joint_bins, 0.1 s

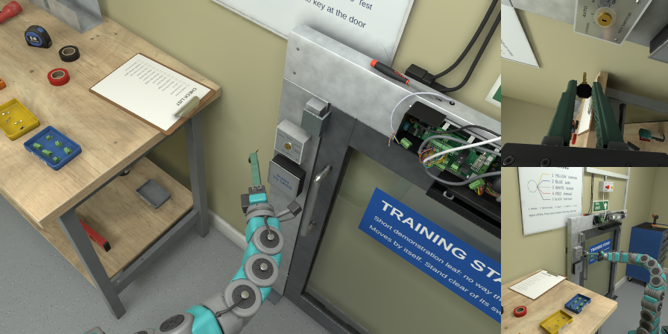R joints 57 2 21 23 -124 -19 -21, 445 -423 973, 100 0 5, 5 -17 -98, 21. Torso joints 205. Camera -245 -322 1838, 61 -8 -79, -9 -100 4

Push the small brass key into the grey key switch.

131 128 125 127 131 129 140 0 128
